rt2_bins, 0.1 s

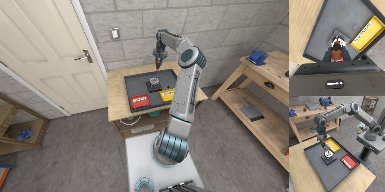R 693 -140 260, 0 0 -100, -76 -65 0, 31. Base. Camera -4 134 756, 60 -13 -79, -21 -98 0

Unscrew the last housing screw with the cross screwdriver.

0 128 128 133 128 128 111 255 128 128 128
